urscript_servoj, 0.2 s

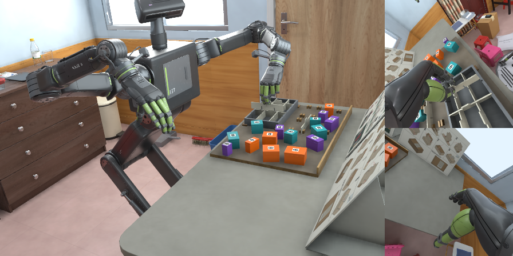R joints 34 106 -8 110 102 -74 18, 377 -441 251, 0 0 -100, 100 0 0, 96, tips 15 -12 123, 21 106 124, 4 106 125, -13 107 122, -28 104 102. L joints 109 63 -106 112 125 -55 -45, 406 170 104, 2 -6 -100, -11 99 -6, 0, tips 15 -41 124, 24 -54 126, 6 -55 125, -10 -43 56, -22 -42 51. Torso joints 339. Camera 1075 -1122 658, -58 70 -41, 79 60 -10
servoj([0.5991, 1.8586, -0.1408, 1.9242, 1.7859, -1.2996, 0.3101]) # right
rq_move(0) # right
set_thumb([0.015, -0.012, 0.123]) # right
set_index([0.021, 0.106, 0.124]) # right
set_middle([0.004, 0.106, 0.125]) # right
set_ring([-0.013, 0.107, 0.122]) # right
set_little([-0.028, 0.104, 0.102]) # right
servoj([1.8959, 1.0935, -1.8547, 1.9568, 2.1841, -0.9664, -0.7896]) # left
rq_move(255) # left
set_thumb([0.015, -0.041, 0.124]) # left
set_index([0.024, -0.054, 0.126]) # left
set_middle([0.006, -0.055, 0.125]) # left
set_ring([-0.010, -0.043, 0.056]) # left
set_little([-0.022, -0.042, 0.051]) # left
set_torso([0.339])

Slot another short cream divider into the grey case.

servoj([1.8710, 1.1047, -1.8566, 1.9582, 2.1859, -0.9477, -0.7966]) # left
set_thumb([0.016, -0.052, 0.121]) # left
set_index([0.023, -0.049, 0.124]) # left
set_middle([0.006, -0.049, 0.123]) # left
set_little([-0.021, -0.042, 0.051]) # left
